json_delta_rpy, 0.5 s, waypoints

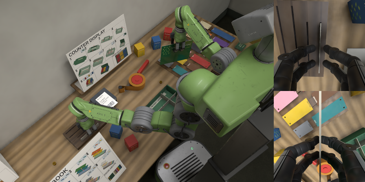R 541 -152 230, 0 0 -100, -96 29 -1, 0, tips 18 -4 146, 18 7 145, -18 6 146, -18 -5 146. L 434 520 79, 0 0 -100, -97 -26 0, 13, tips 18 15 147, 18 -15 146, -18 -15 146, -18 15 147. Base. Camera -158 577 1272, 46 -29 -84, -55 -84 -1

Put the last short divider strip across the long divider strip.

{"right": {"position": {"x": -0.1, "y": -0.1, "z": 0.1}, "thumb": {"thumb_x": 0.0, "thumb_y": 21.9, "thumb_z": -13.2}, "index": {"index_x": 0.0, "index_y": -30.9, "index_z": -20.8}, "middle": {"middle_x": 0.0, "middle_y": -29.0, "middle_z": -17.1}, "ring": {"ring_x": 0.0, "ring_y": 27.2, "ring_z": -16.3}}, "left": {"position": {"x": 0.3, "y": -1.5, "z": -25.1}, "rotation": {"roll": -0.2, "pitch": 0.2, "yaw": 0.0}, "index": {"index_x": 0.0, "index_y": -0.5, "index_z": 0.1}, "middle": {"middle_x": 0.0, "middle_y": -0.1, "middle_z": 0.0}, "ring": {"ring_x": 0.0, "ring_y": -0.1, "ring_z": 0.0}}, "base": {"forward": 0.0, "left": -0.1, "turn_left": 0.0}}
